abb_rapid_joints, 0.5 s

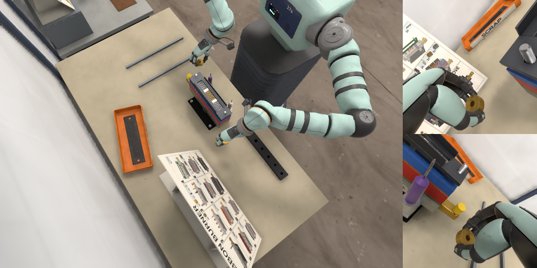R joints 123 42 -112 124 -140 80 -79, 449 -53 100, 0 0 -100, 99 -13 0, 22, tips 13 22 104, 18 57 105, 3 57 105. L joints 67 81 -60 109 82 -67 65, 550 295 100, 0 0 -100, -99 11 0, 22, tips 12 -22 104, 18 -57 105, 4 -57 105. Torso joints 224. Base. Camera 780 454 940, -18 -26 -95, -85 53 2
T_ROB_R: MoveAbsJ [123.4,42.3,-111.6,124.0,-139.8,79.8,-79.3], vmax, fine, tool0;
T_ROB_R: g_MoveTo 21.8;
T_ROB_R: Set_thumb [13.0,22.3,104.2];
T_ROB_R: Set_index [18.2,56.7,105.2];
T_ROB_R: Set_middle [3.0,56.8,105.1];
T_ROB_L: MoveAbsJ [67.5,80.5,-59.7,109.4,82.2,-66.5,65.4], vmax, fine, tool0;
T_ROB_L: g_MoveTo 22.0;
T_ROB_L: Set_thumb [12.3,-22.3,103.6];
T_ROB_L: Set_index [18.3,-56.9,105.2];
T_ROB_L: Set_middle [3.7,-56.8,104.7];
Set_torso [223.6];
Set_base [0.0,0.0,0.0];

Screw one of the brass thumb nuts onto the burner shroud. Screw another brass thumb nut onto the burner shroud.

T_ROB_R: MoveAbsJ [127.8,43.3,-104.8,109.9,-122.7,67.5,-107.3], vmax, fine, tool0;
T_ROB_R: g_MoveTo 6.5;
T_ROB_R: Set_thumb [14.0,35.8,100.2];
T_ROB_R: Set_index [17.3,46.6,102.3];
T_ROB_R: Set_middle [3.9,51.8,103.1];
T_ROB_L: MoveAbsJ [81.9,78.6,-60.1,119.2,92.9,-89.4,90.9], vmax, fine, tool0;
T_ROB_L: g_MoveTo 7.3;
T_ROB_L: Set_thumb [13.5,-34.3,100.3];
T_ROB_L: Set_index [17.3,-47.9,102.8];
T_ROB_L: Set_middle [3.8,-53.6,103.4];
Set_base [0.0,-0.1,0.0];
